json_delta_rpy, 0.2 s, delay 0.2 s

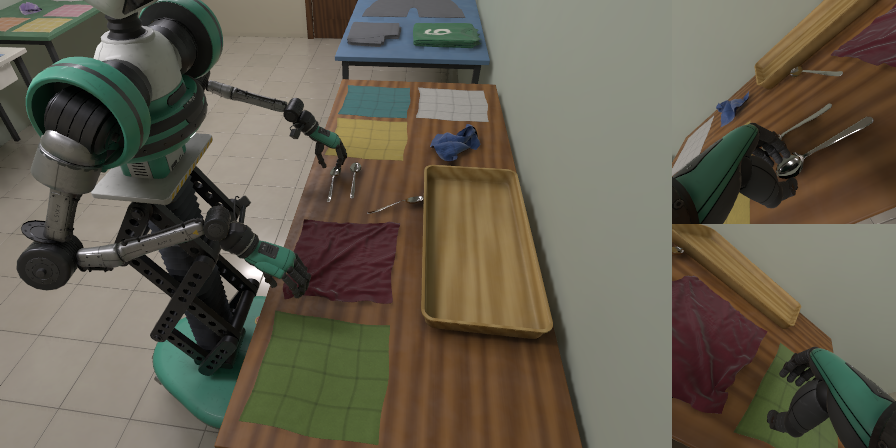R 334 -203 901, 9 1 -100, 100 0 9, 50, tips 15 14 124, 21 79 125, 4 79 125, -13 80 122, -28 81 110. L 333 395 822, 3 1 -100, -100 -4 -3, 29, tips 15 -25 124, 21 -69 125, 4 -69 125, -13 -70 122, -28 -72 109. Base. Camera 575 -858 1680, -14 74 -66, 99 15 -3

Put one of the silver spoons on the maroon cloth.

{"left": {"position": {"x": 3.3, "y": 0.2, "z": -4.3}, "grip": 0.30}}
